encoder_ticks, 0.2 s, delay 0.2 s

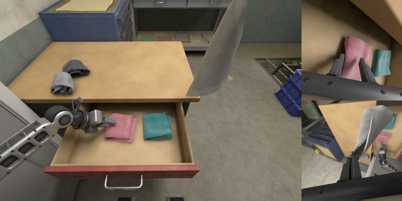R joints 109 62 -68 104 108 -79 -51, 463 -204 1188, 49 51 -70, -82 -1 -58, 3. L joints 10 45 -31 105 58 -54 -145, 433 183 716, 38 -48 -79, 2 -85 52, 39. Torso joints 358. Base. Head 0 49. Camera 118 0 1229, 66 0 -75, 0 -100 0
3284,2757,1270,3231,3278,1152,1465,3,2160,2559,1699,3248,2704,1432,397,39,358,0,0,2048,2047,2603

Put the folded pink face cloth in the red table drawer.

3284,2757,1270,3230,3278,1151,1464,0,2175,2596,1710,3299,2653,1355,439,42,359,0,0,2048,2046,2604
